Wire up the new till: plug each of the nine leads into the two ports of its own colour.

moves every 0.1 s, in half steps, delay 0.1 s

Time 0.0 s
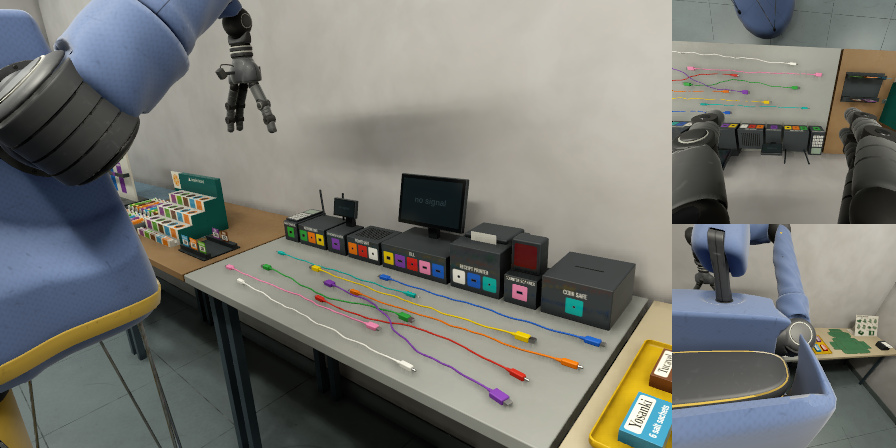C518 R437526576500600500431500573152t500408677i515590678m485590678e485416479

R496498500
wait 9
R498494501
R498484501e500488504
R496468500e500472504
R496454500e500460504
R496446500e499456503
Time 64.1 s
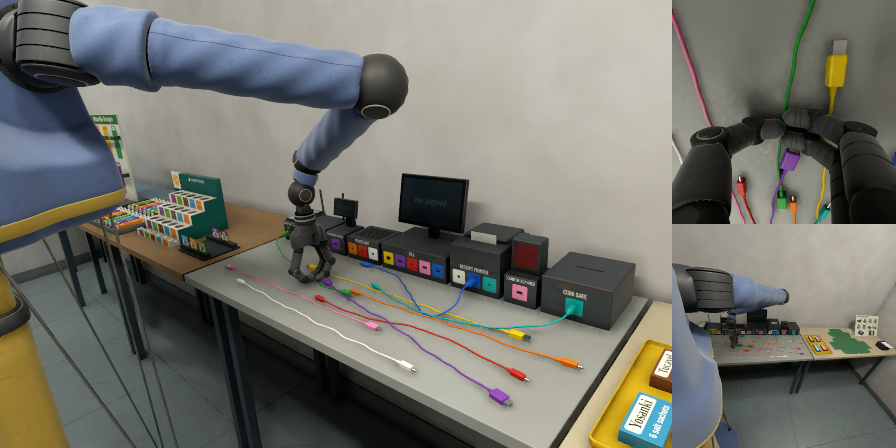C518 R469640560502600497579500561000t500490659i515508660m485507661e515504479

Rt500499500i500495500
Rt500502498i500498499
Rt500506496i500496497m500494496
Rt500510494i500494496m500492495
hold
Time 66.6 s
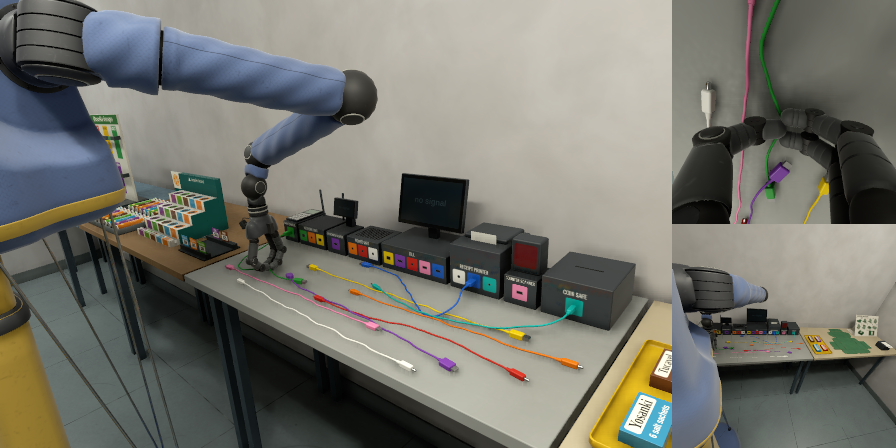C518 R432638583503600497561501579000t500492658i515506659m485505660e504510519

R492508501
hold
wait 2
Rt500508495i500495497m500493496
R498496501t500500497i500502499m500501498
Rt500488500i500513500m500514499
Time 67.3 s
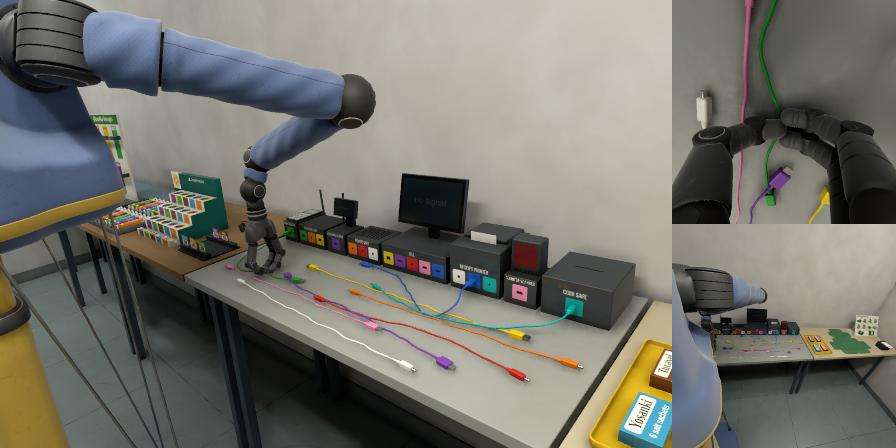C518 R431640583503600497561501579000t500492659i515506659m485505660e503513520

Rt500481502i500519501m500520500
R497496499m500518501
Rt500491501i500509501
Rt500496501
Rt500499499m500501500
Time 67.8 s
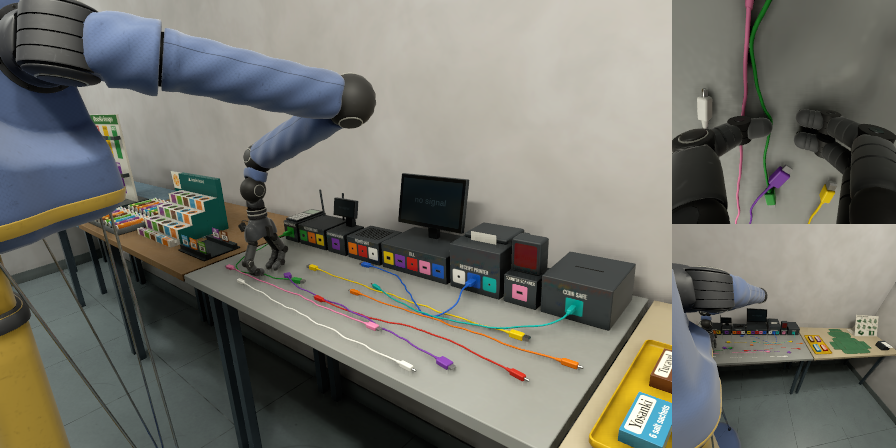C518 R431639583503600497561501579028t500474660i515524660m485525660e503512520

hold
Rt500501499
R497494499
R497482499
R501468497
R512452493499502498500e516468486
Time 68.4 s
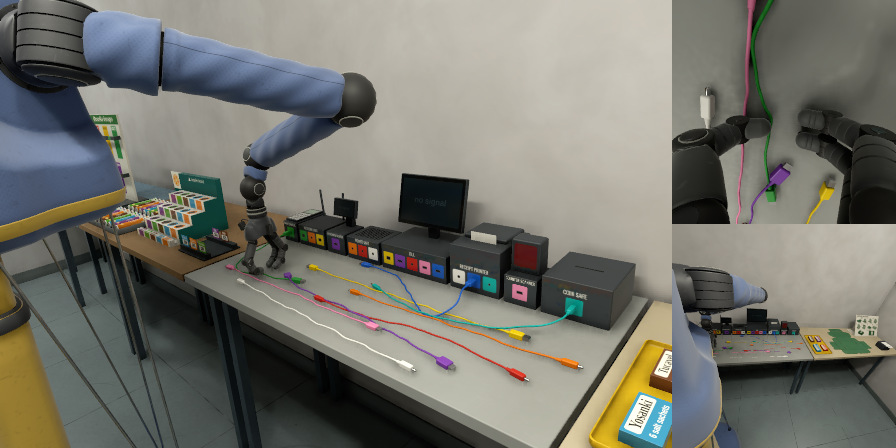C518 R432637583503600497561501579030t500473659i515525660m485526660e503512520

R528444483499504498500e522458473
R551446470499506496500e529448457
R571458457496510495500e532430454
R591476447493514494500e533436441
R599486444493514494500e530460425
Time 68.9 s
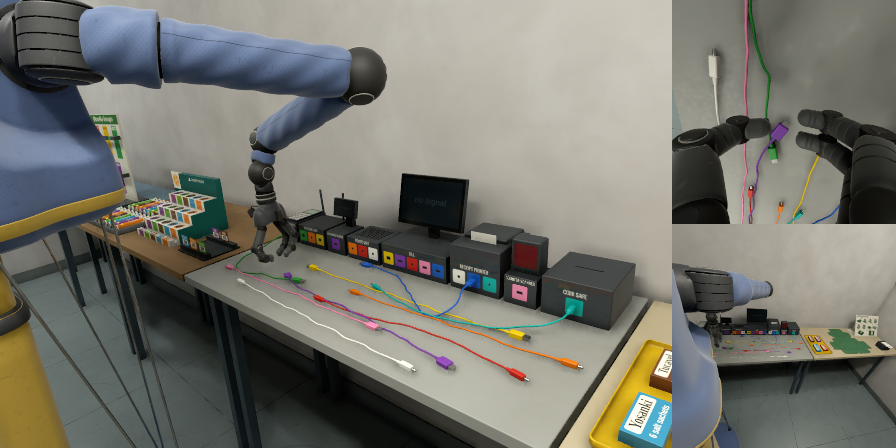C518 R444626576505600496565500576030t500473659i515525660m485526660e509499512

R589486448494512496500e525476423
R571482457496510495500e519480435
R546484470e511486455
R526490484e507492472
R511494494
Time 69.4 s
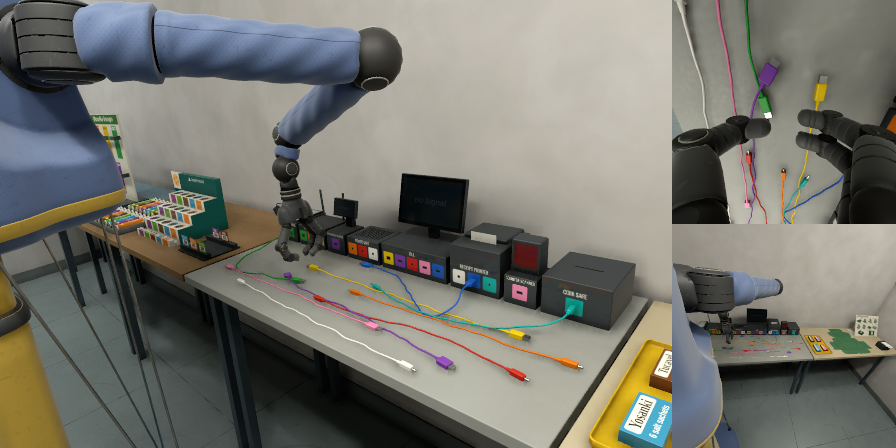C518 R464623565508599492571500570030t500473659i515525660m485526660e515492496

hold
hold
hold
R499498503500490500500
R500500506500478500500
R499502509500460500500
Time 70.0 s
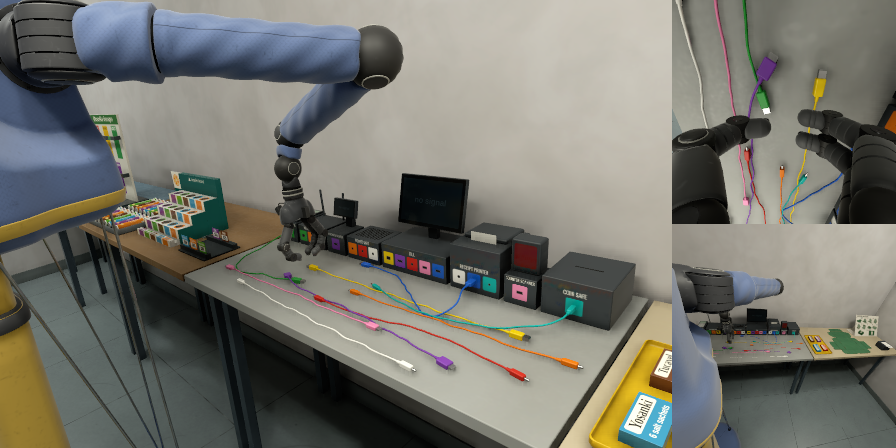C518 R465623565508599492570500572030t500473659i515525660m485526660e515491494

R499502509500446500500
R499502509500438500500e501490502
R501502508500438500500
R501502508500436500500
R501502508500436500500
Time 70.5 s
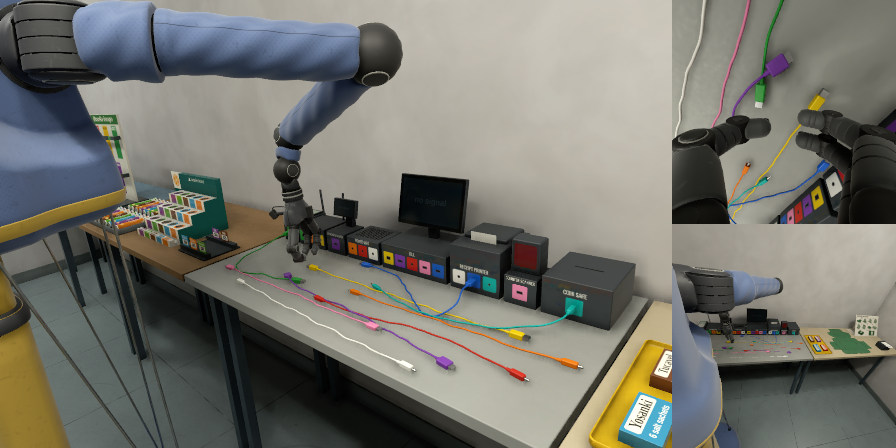C518 R465624567511599496530501595030t500473659i515525660m485526660e515489496

R501500508500436500500
R500500506500436500500e502492489
R501502508500436500500
R501502508500436500500
R501502508500436500500e507494478
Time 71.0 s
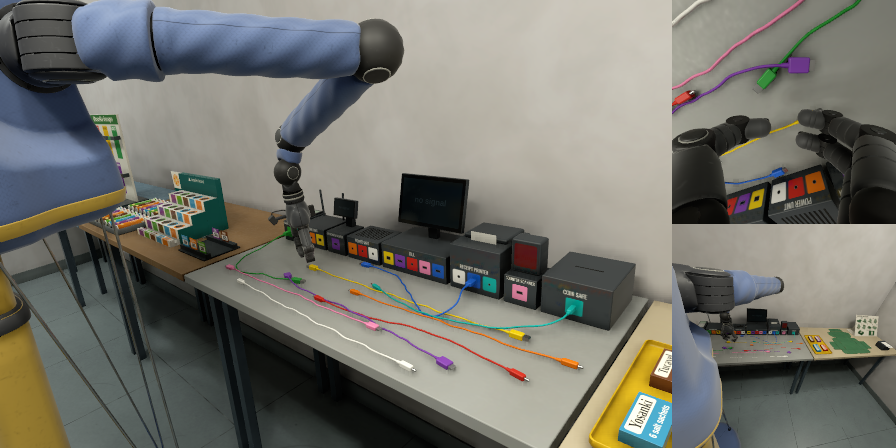C518 R466625570511599502473501596030t500473659i515525660m485526660e515488494

R501500508503436501500e503490480
R501500508501436502500
R501502508500436500500
R501502508500436500500
R501502508500436500500e503494486
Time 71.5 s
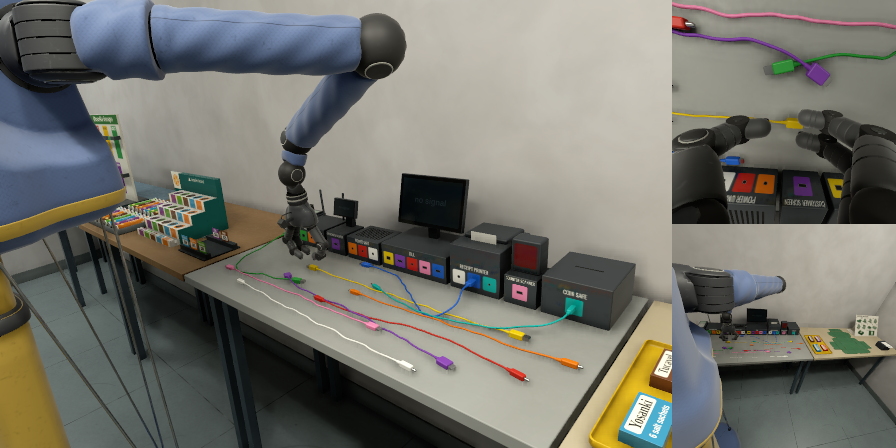C518 R467626572507599508424501565030t500473659i515525660m485526660e516486491

R501502508500436500500e503490490
R502500510501436502500e503488490
R503500508501436502500e501492491
R503502508500434500500e504492492
R502502510502434499500e500494500
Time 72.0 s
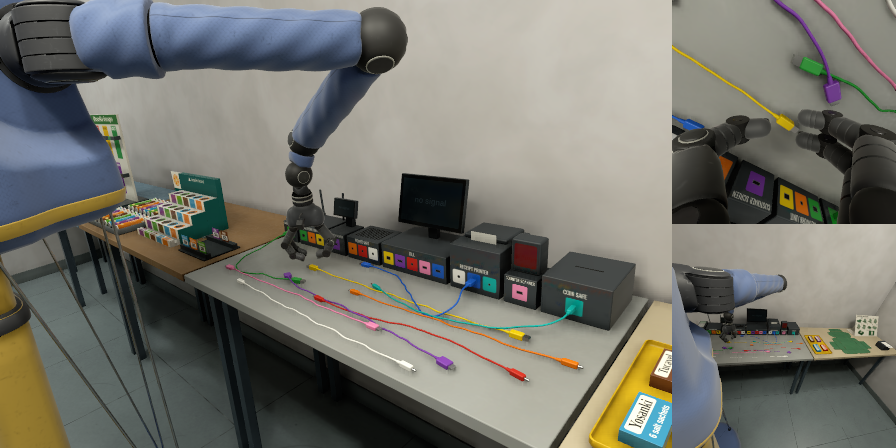C518 R468627575501599510401500513030t500473659i515525660m485526660e517484489

R502502510500436500500e500490506
R501502508500436500500e499490509
R502500510500436500500e499494509
R502502510500438500500e499516498
R503502514500444500500e499522498
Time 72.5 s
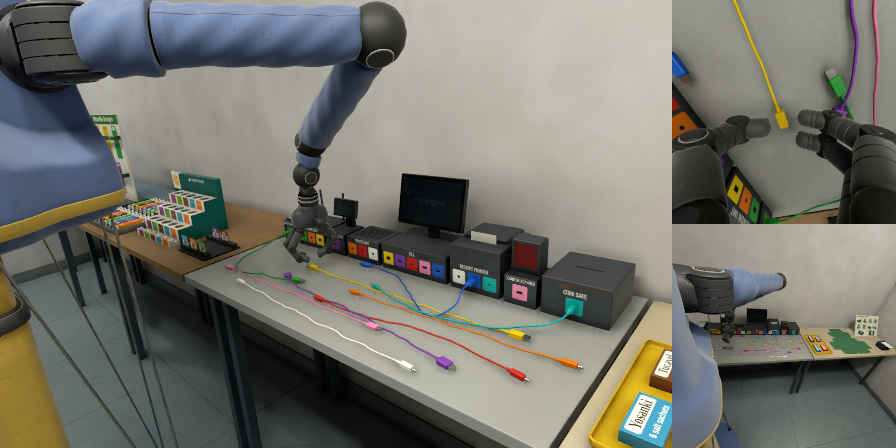C518 R469629577495599509410500456030t500473659i515525660m485526660e516481491

R502506512500460500500e497514510
R500502513500476500500
R499500509500488500500
R499498503
hold
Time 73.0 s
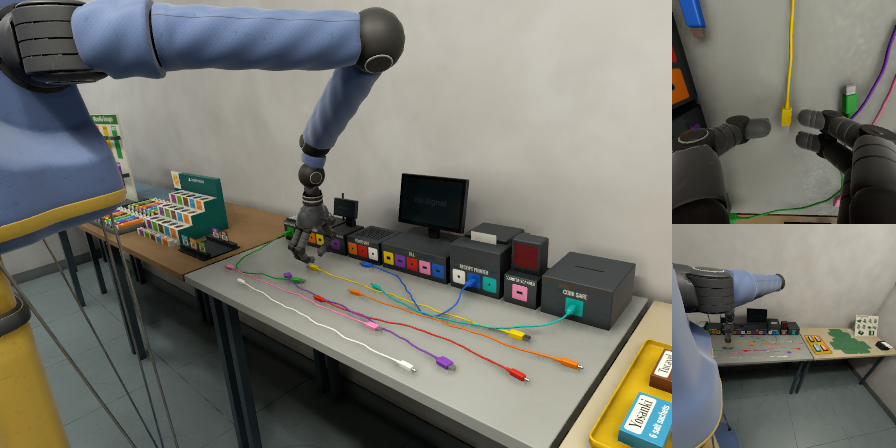C518 R470630580492599507429499430030t500473659i515525660m485526660e516483494

hold
R497504497t500501500i500499500m500499500
R497512497t500504499i500496499m500497499
R498524494502500499500t500502499i500498499m500499499
R497532492t500504498i500496498m500496499
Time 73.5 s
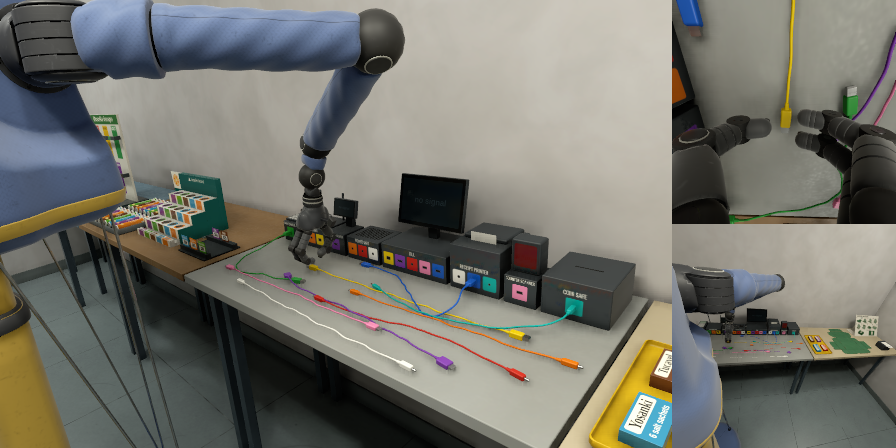C518 R470631580492599507429499430027t500474658i515524660m485525660e516484494

R497534491t500499500i500499500m500499500
R496526495t500503499i500497499m500497499
R497518499t500499501i500502501m500501501
R497510499t500499501i500502501m500501501
hold
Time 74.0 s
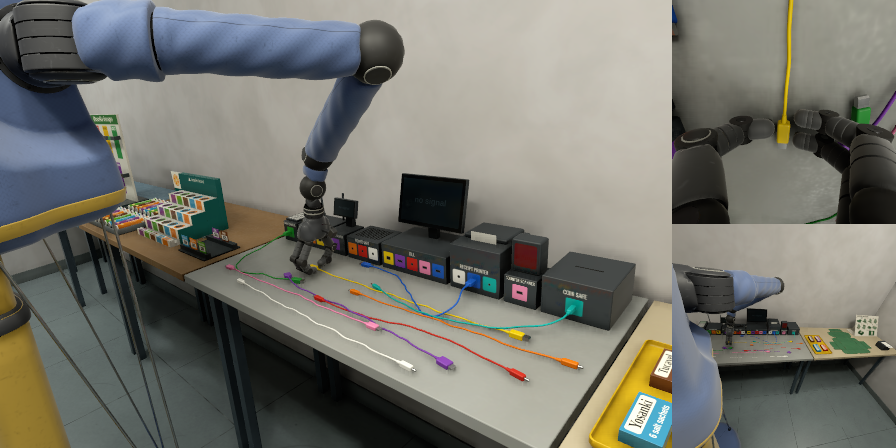C518 R470639579492599508429500430022t500477657i515521659m485522659e515489494

hold
Rt500505500i500497501m500495500
hold
Rt500505500i500497501m500495500
Rt500503500i500497501m500495500
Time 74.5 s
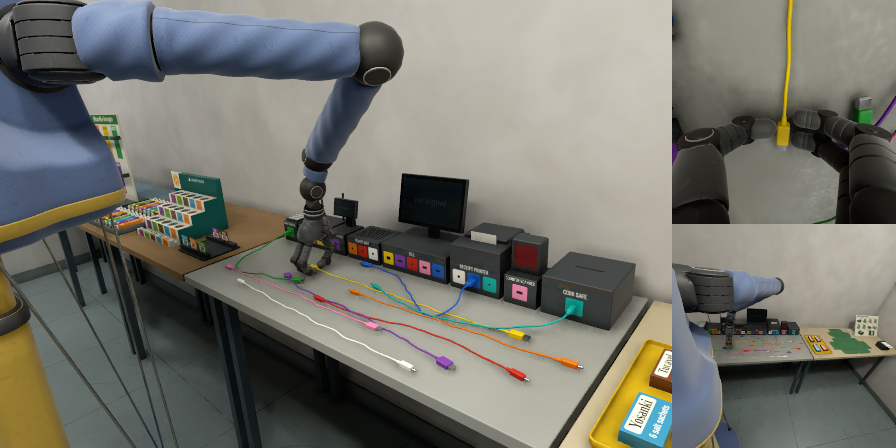C518 R470640578492599508429500430016t500480658i515519659m485519660e515489494

Rt500503500i500497501m500495500
Rt500498500i500497501m500501500
Ri500497501m500501500
Ri500497501
Ri500497501
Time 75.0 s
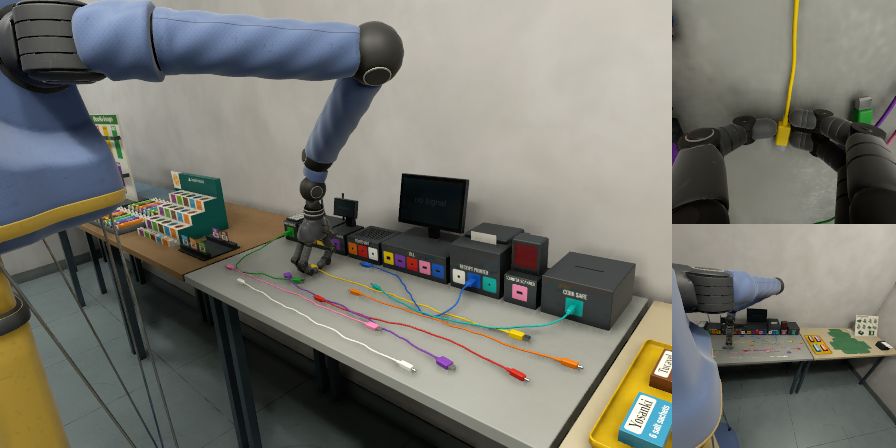C518 R470640578492599508429500430014t500480658i515514659m485517660e515489494

Ri500497501
Ri500497501
Ri500497501
Ri500496501
Ri500500501
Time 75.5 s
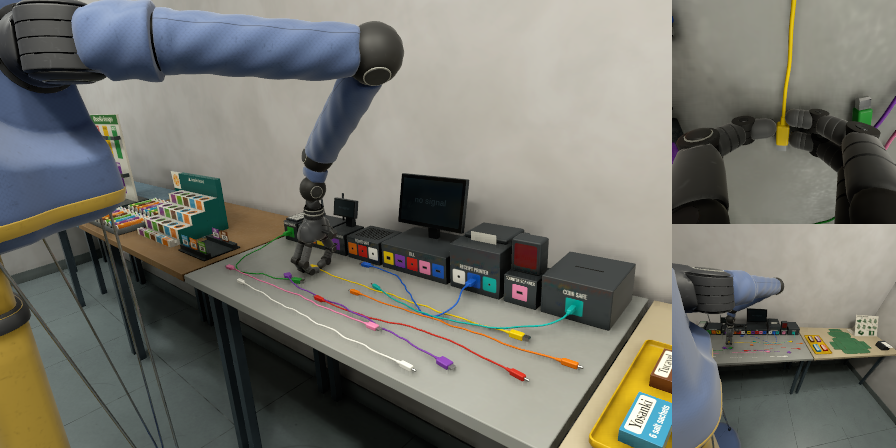C518 R470640578492599508429500430012t500479658i515510659m485517660e515489494

Rt500509496i500496498m500494497
Rt500516492i500491495m500487494
Rt500521488i500486492m500483491
Ri500485492
R498494501
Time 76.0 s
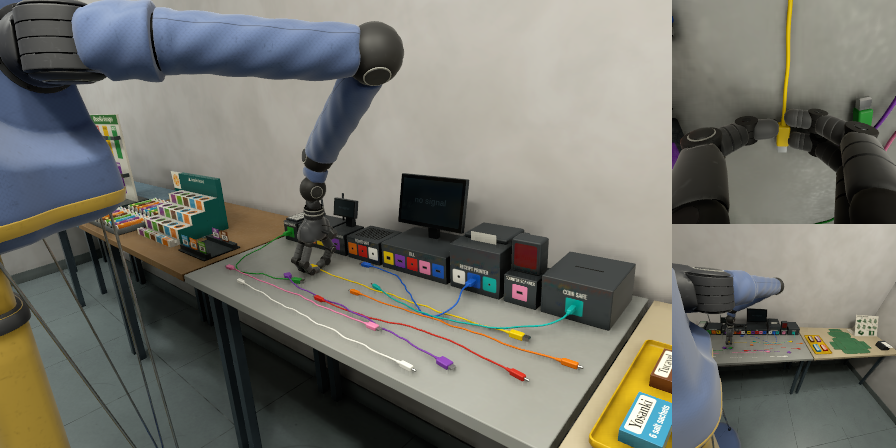C518 R470640579492599508429500430007t500483658i515509659m485515659e515489494

R498488501t500519488m500483491
R494474502500502500500t500518489m500484492
R490460508500506500500t500515492i500488494m500487494e503480497
R482450515500518500500t500514492i500489494m500488494e503478501
R475446524500536500500e500486506
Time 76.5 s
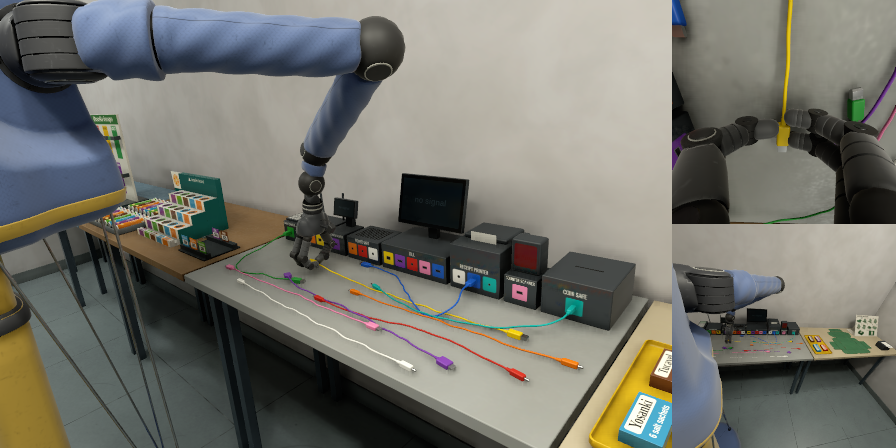C518 R469634580492599509427500432007t500483658i515509659m485515660e516487493

R466450530500550500500t500515491i500488493m500486493e497492516
R461458532500560500500t500517490i500486493m500485493e495498525
R457472533500566500500t500519488i500485491m500483491e493508533
R460484536500568500500t500520488i500484491e489516540
R467494538500568500500m500482491
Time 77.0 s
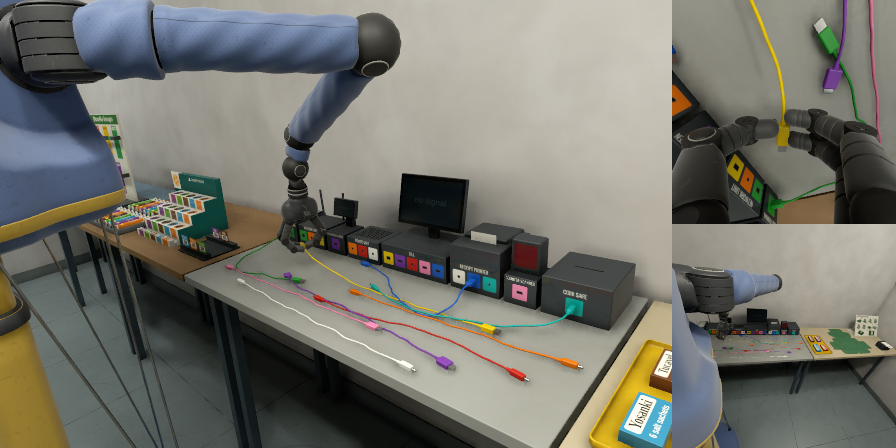C518 R461624588497599511403500476007t500483658i515509659m485515660e515485498

R474496544500566500500
R483500547500566500500
R490502548500566500500e482522549
R499508549500566500500e480522550
R507516548500566500500e481524546
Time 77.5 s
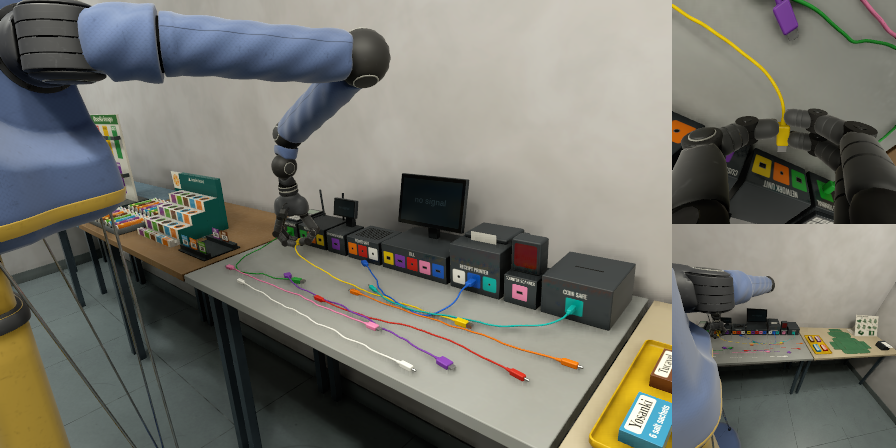C518 R456625599504599511406500535007t500483658i515509659m485515660e511490511

R513522546500558500500
R516522543499546498500
R516518537501532497500
R510514526502518499500m500483491
R507506512502508499500t500518490i500486493m500485492
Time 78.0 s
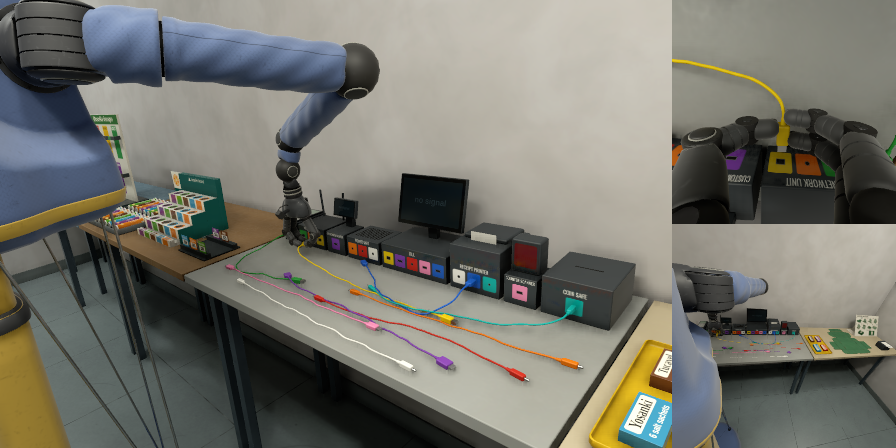C518 R461631611508599508429500570007t500483658i515509659m485515660e506496522

R502500506t500515491i500488494m500487493
hold
hold
hold
hold
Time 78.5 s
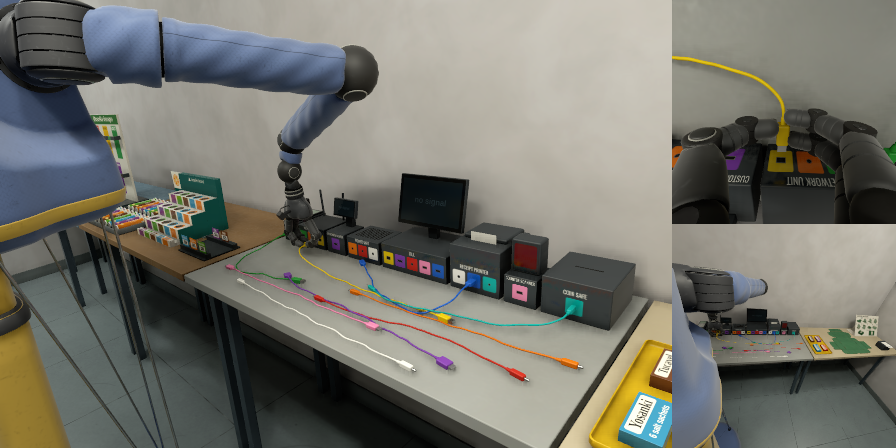C518 R461631612508599508430499571007t500483659i515509660m485515660e505498523

R504498505500500506500
R512500510498500511500
R519500516499500513500t500516491i500487493m500486493
R518500519499498513500i500488493m500487493
R515498518
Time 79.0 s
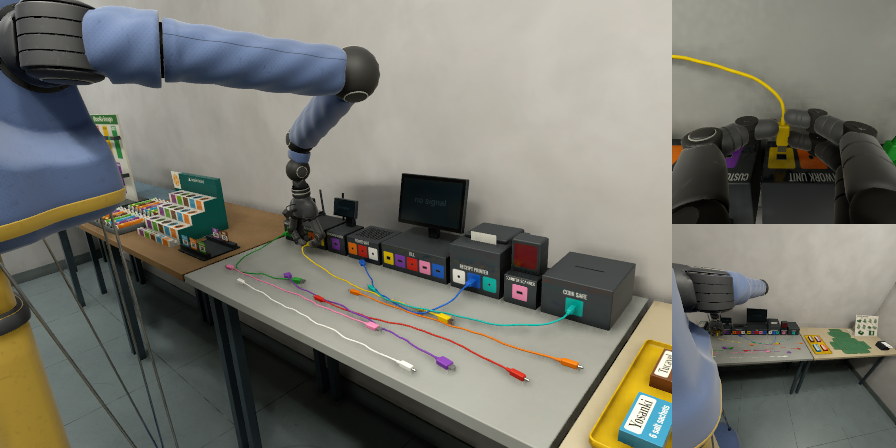C518 R464632614500600508430495571007t500483659i515509660m485515661e506498521

R511496513e498494507
R505496509e498494507
R502496506
Rt500517490i500486492m500485492
Rt500519488i500485491m500483491
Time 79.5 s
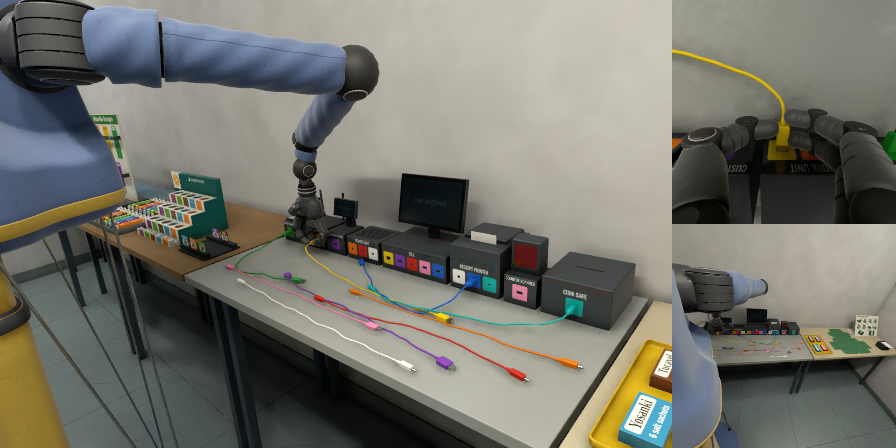C518 R466632617498600507430493571007t500483659i515509660m485515661e505497522

Rt500521487i500483490m500482490
hold
R501496504
R504496505
R505496509
R508496510502502499500
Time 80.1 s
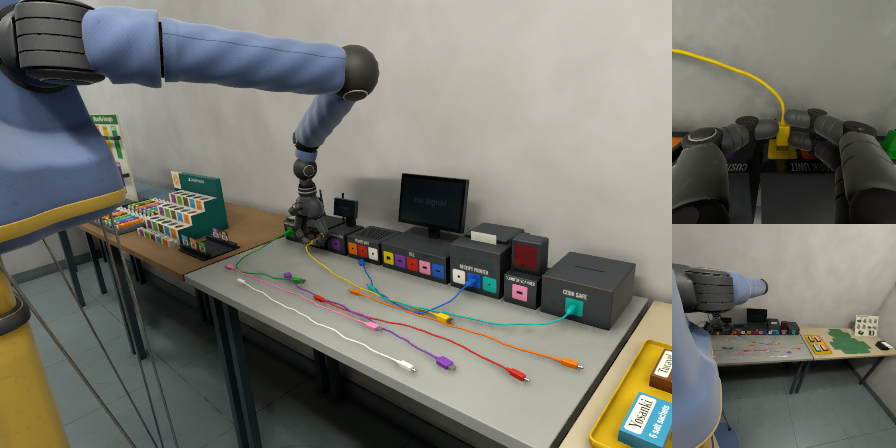C518 R467632617498600507430493571006t500483659i515509660m485515660e505497522

R509496512
R511496513501500497500
R514496514
R511496513500500500500
R508496510499500503500
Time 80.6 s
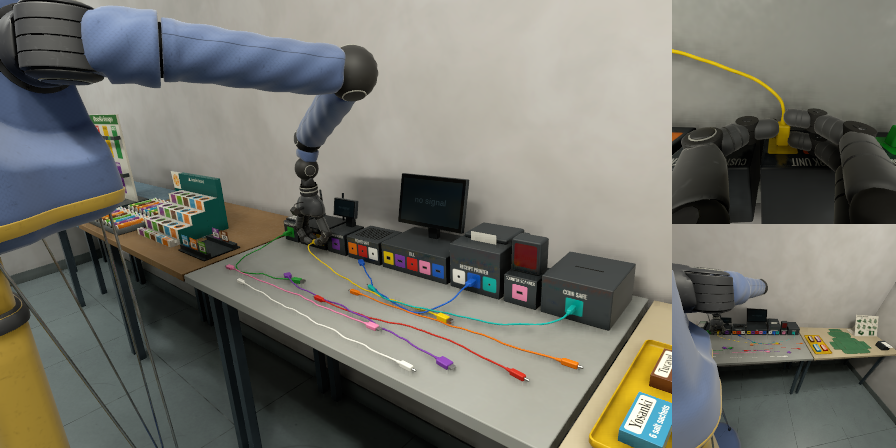C518 R468632618499600508430494571006t500483659i515509660m485515660e505498523

R507496508502500499500
R507496508504502494500
R505496507
R504496505500500500500
R501496502499500503500
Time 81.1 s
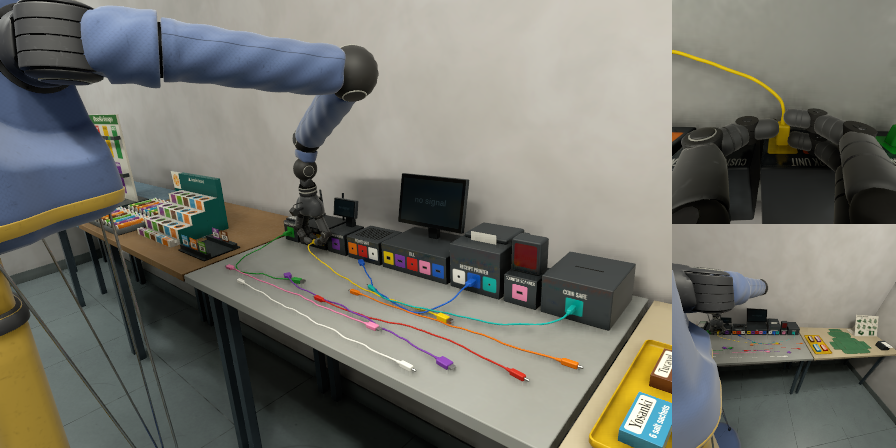C518 R468632618500600509430494571006t500483659i515509660m485515660e505498522

R497496499
R497496499
R497496499
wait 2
Rt500518488i500486491m500484491
Rt500508494i500498496m500494495
R497494499t500495499i500512500m500506499
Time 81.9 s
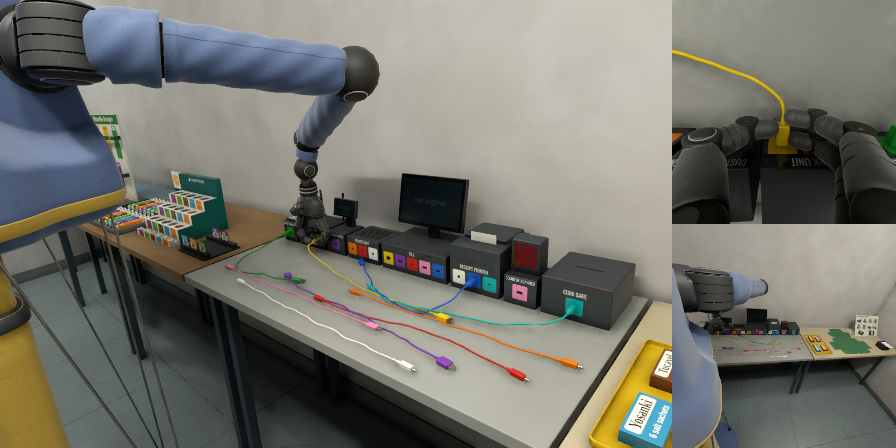C518 R468632618499600509430493571007t500483659i515509660m485515660e506498522

Rt500490501i500515500m500510499
Rt500489502i500516501m500510500
Rt500493501i500508501
Rt500498499m500502500
hold
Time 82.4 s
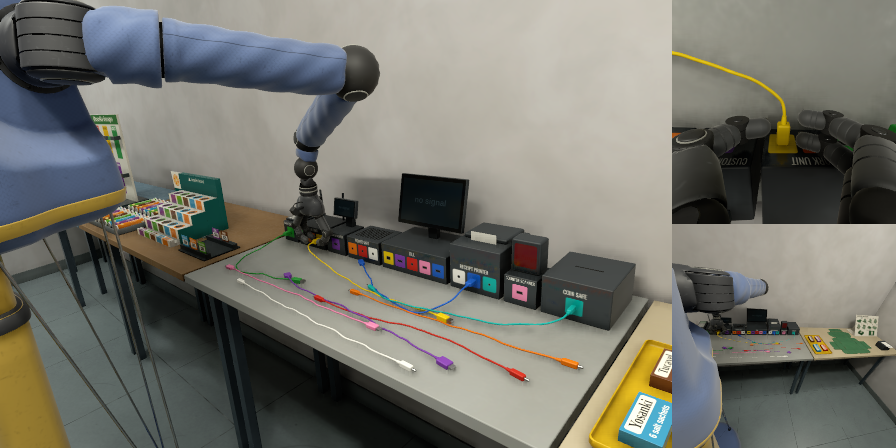C518 R468632618499600509430493571031t500472659i515526660m485526660e506498521

Rm500499500
hold
R497492499
R497482497
R495472487500496500500
R491462469499490498500
R492462443499478498500
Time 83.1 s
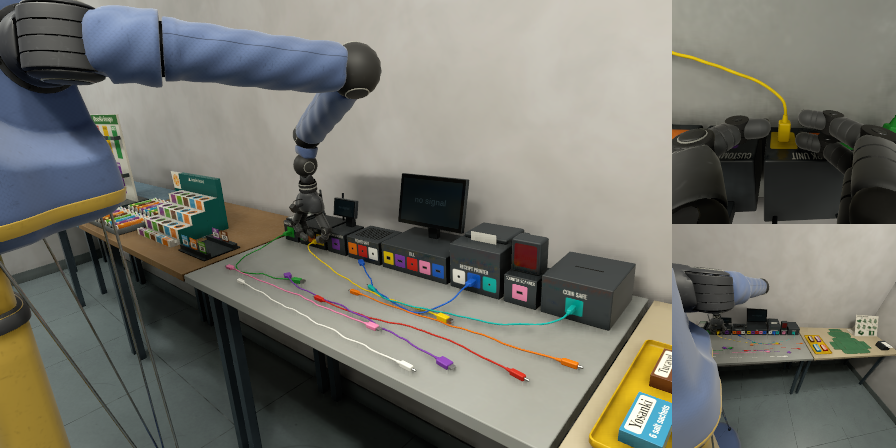C518 R468628616499600509429493570031t500472658i515526660m485525660e506496520

R497470416499464498500e526468439
R507480399499450496500
R516484394499442496500
R524488393499438496500
R533490392500436496500
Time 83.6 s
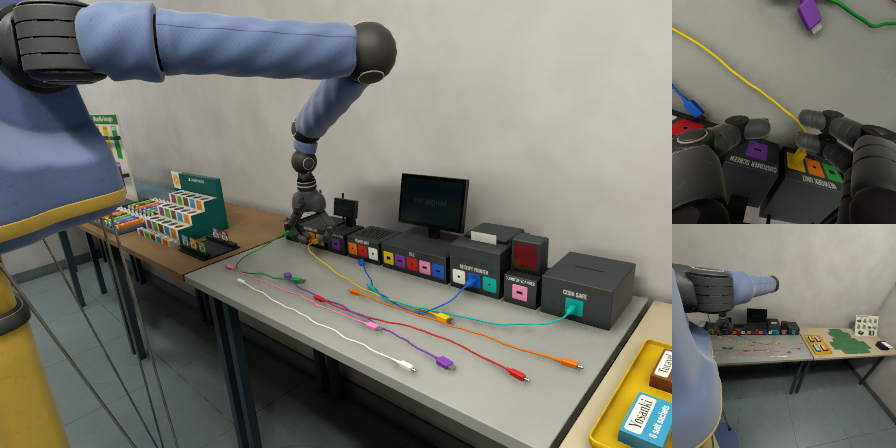C518 R470622593499600508407496537031t500472658i515526660m485525660e513488503

R538492394500436496500e519476397
R543496397500436496500e517474391
R547496402501438497500e511478391
R548500399501438497500e506488385
R551502402503436497500e502486384
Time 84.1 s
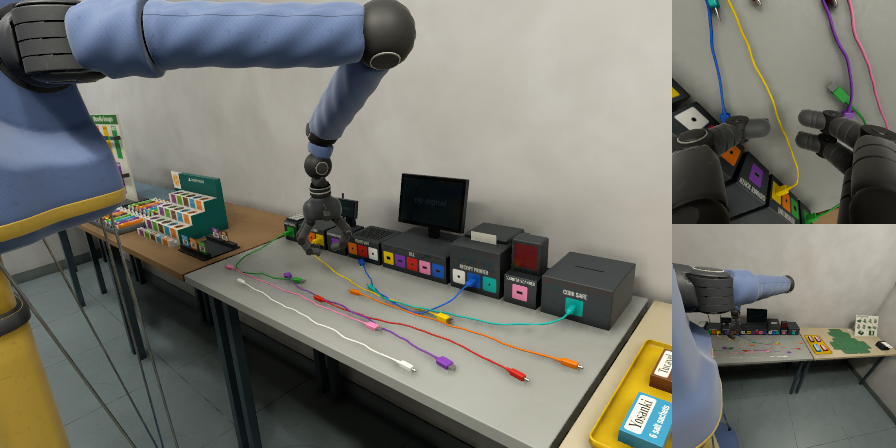C518 R481621567498600509402500480031t500472658i515526660m485525660e518482476

R551506402503436497500e496492386
R551508407503440497500e493490394
R548516412504448499500
R542520423502462499500
R533526432500478500500e486526426
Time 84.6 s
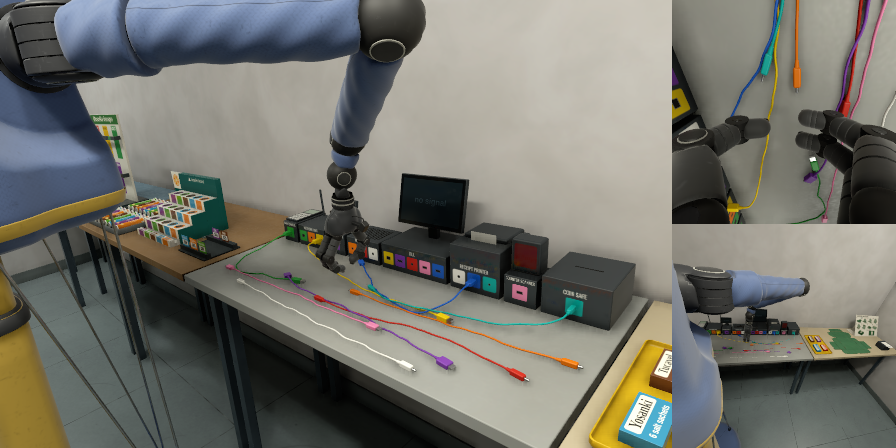C518 R495625542495599511425503434031t500472658i515526660m485525660e517479447

R522522449
R513516465
R505506483501500497500
hold
R497498499
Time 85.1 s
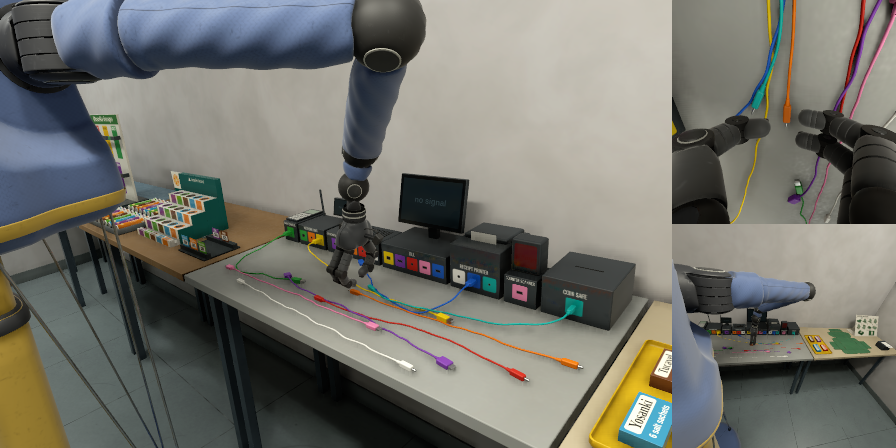C518 R499630532495599510429504429031t500472658i515526660m485525660e515483435

hold
hold
R499504496t500505500i500495500m500496500
R500512494501498497500
R500524494504498492500t500502499i500498499m500499499
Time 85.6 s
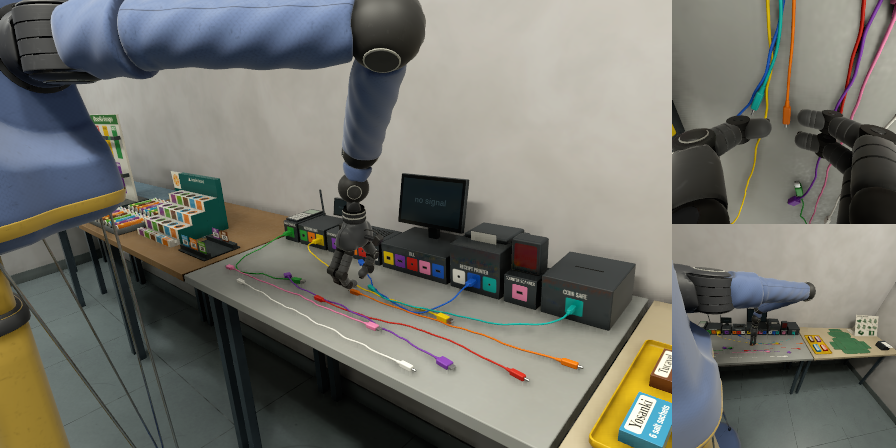C518 R500631532495599510429504429026t500475658i515523660m485524660e514483435

R500532494505498490500t500507497i500494497m500494497
R498532494504498492500t500499500i500499500m500499500
R499526496502498495500t500504499i500495499m500495499
R499518498t500497502i500502502m500502502
R497510499t500499501i500502501m500501501
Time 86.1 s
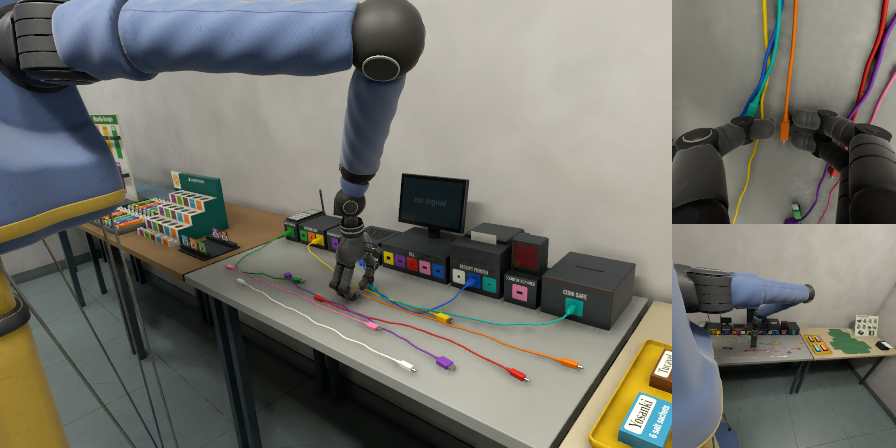C518 R500639531500599513431510428017t500479657i515518659m485519659e514486435

hold
Rt500500501
Ri500503502
Rt500500501
Ri500504503
Rt500504500i500499502m500497500
Rt500505500i500497502m500496501
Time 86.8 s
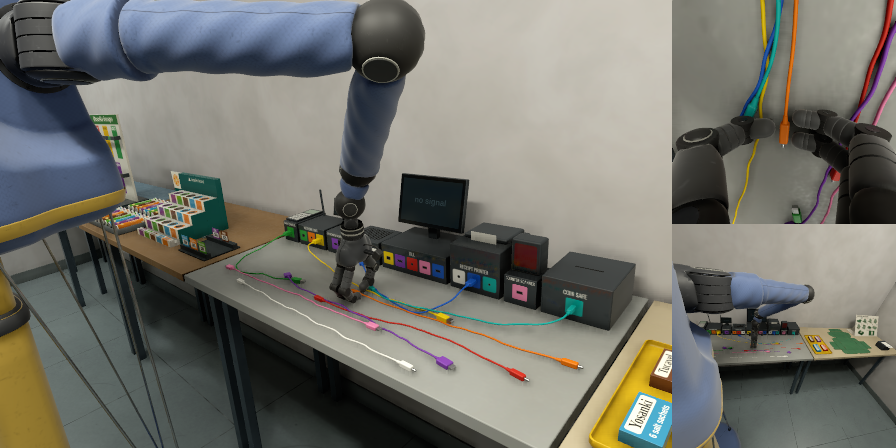C518 R500639531501599513431510428019t500478659i515519659m485520660e514487435

Rt500505500i500496501m500496501
Rt500504500i500496501m500495500
Rt500503500i500496501m500495500
Rt500503500i500496501m500495500
Rt500499500i500495501m500500499
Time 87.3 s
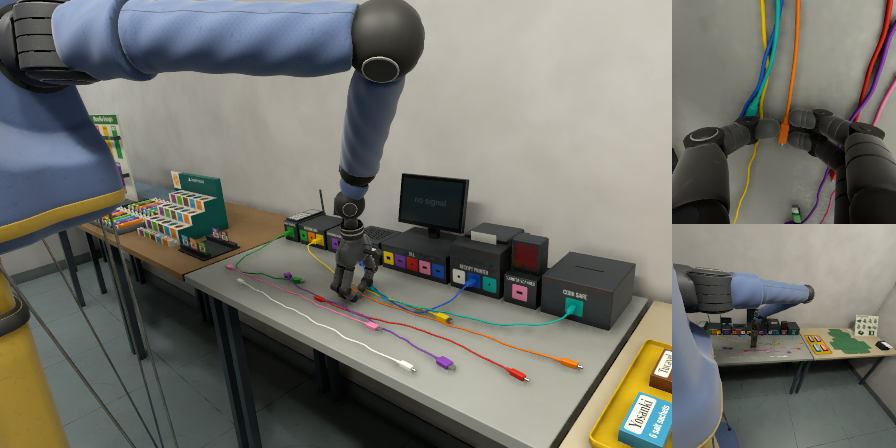C518 R500639531501599513431510428008t500484659i515514660m485515660e514487435

Rt500507496i500495498m500494497
Rt500515491i500489494m500487493
Rt500520486i500485490m500482490
R498498501t500519487i500485491
R498492501t500519488
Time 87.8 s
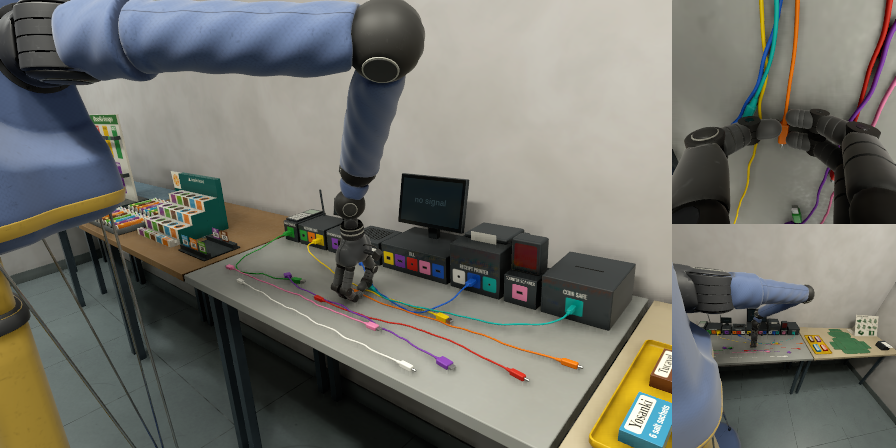C518 R500639531501599513431510428004t500486658i515511659m485513660e514487435

R498482501
R493466505502502499500
R486452514500504500500e501482497
R476444532500510500500
R462442553498520501500
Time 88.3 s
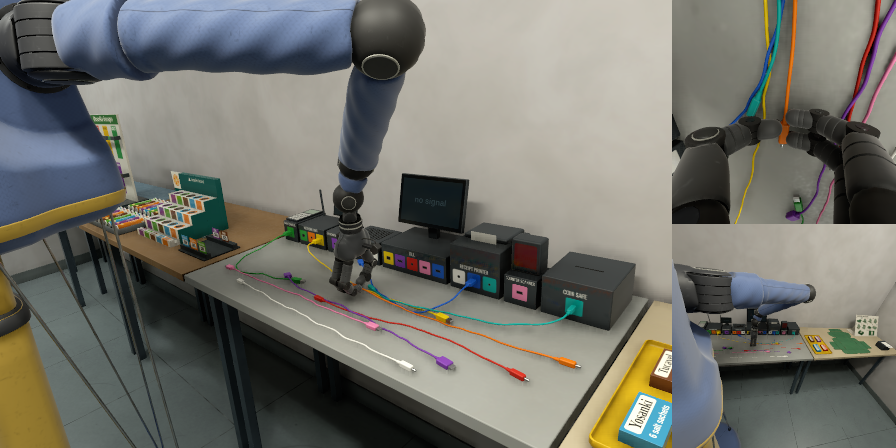C518 R499634532501599514430510429004t500486658i515511659m485514660e514485434

R445450570498536501500
R431462583497550503500e517500598
R421476591497560503500e517504622
R416482597497564503500e511512634
R413488598498566505500e504518637
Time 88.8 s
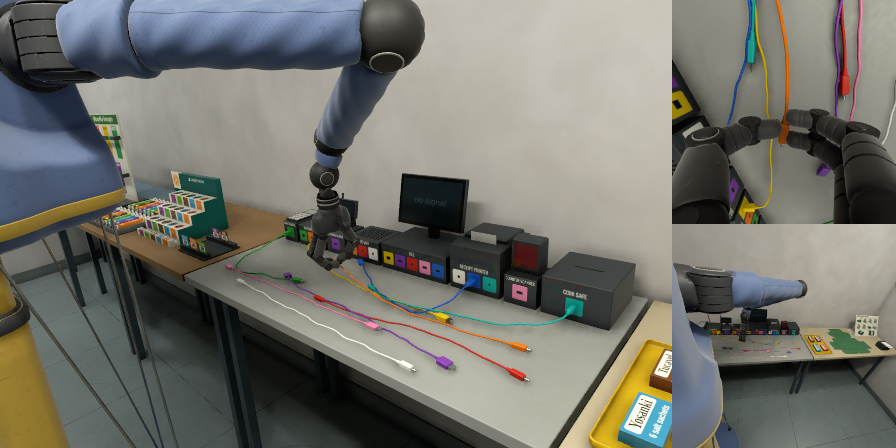C518 R485623550503599511410508457004t500486658i515511659m485514660e518483454

R415490600500566504500e494520641
R420496600500566504500e487522639
R426498604500566504500
R432500610500566504500
R440502614501566504500
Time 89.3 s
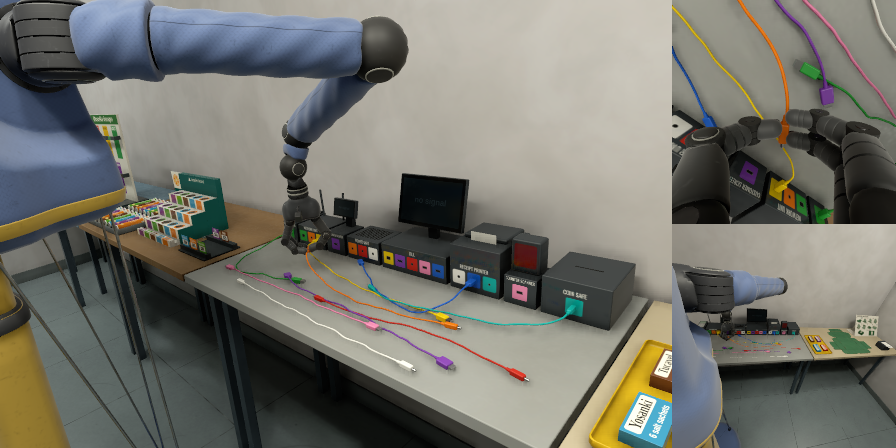C518 R465622577505600508401504515004t500486658i515511659m485514660e516489491

R451508614503564503500e462530616
R464512611503560501500e460528606
R478518602503548501500e462528589
R488524590503536501500e467528568
R499524573503520501500
